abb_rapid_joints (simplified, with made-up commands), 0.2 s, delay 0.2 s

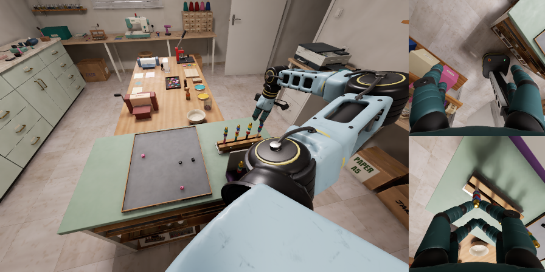R joints 66 120 -86 87 -76 73 58, 204 -678 157, 4 0 -100, 6 100 0, 6, tips 18 -12 130, 19 11 131, -19 5 130, -19 -5 130. L joints 123 70 -96 109 -71 110 -49, 403 318 359, 0 0 -100, 0 -100 0, 112, tips 19 66 131, 19 -66 131, -19 -66 131, -19 66 131. Torso joints 736. Base. Head -54 46. Camera 99 -66 617, 40 -57 -72, -81 -58 0
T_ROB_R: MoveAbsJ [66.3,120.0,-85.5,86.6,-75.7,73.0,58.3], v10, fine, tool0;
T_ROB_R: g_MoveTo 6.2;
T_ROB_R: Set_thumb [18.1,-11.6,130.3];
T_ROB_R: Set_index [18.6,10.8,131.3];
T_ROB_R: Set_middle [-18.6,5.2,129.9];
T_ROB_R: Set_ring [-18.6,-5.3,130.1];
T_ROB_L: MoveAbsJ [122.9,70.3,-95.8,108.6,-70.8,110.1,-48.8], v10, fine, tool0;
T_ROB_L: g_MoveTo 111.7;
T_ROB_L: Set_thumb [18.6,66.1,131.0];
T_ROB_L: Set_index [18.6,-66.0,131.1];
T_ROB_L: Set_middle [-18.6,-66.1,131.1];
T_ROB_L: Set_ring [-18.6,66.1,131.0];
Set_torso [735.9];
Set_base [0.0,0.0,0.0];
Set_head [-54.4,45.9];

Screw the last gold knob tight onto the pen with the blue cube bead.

T_ROB_R: MoveAbsJ [62.1,120.0,-84.3,84.5,-74.9,71.0,113.3], v100, fine, tool0;
T_ROB_R: g_MoveTo 0.0;
T_ROB_R: Set_thumb [18.2,1.2,124.7];
T_ROB_R: Set_index [18.6,-11.7,119.6];
T_ROB_R: Set_middle [-18.6,-12.3,119.6];
T_ROB_R: Set_ring [-18.6,12.5,119.7];
